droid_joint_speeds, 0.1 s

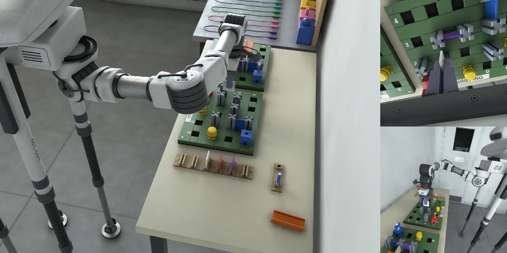R joints 20 103 -88 105 -77 89 -93, 647 265 941, 0 -1 -100, -3 -100 1, 3. Torso joints 608. Base. Camera 760 -872 1807, -16 71 -69, 98 22 0

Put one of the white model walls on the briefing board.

[-0.03, 0.00, -0.01, -0.01, 0.00, 0.00, 0.02, 1.00, 0.000, 0.000, 0.000, 0.00]
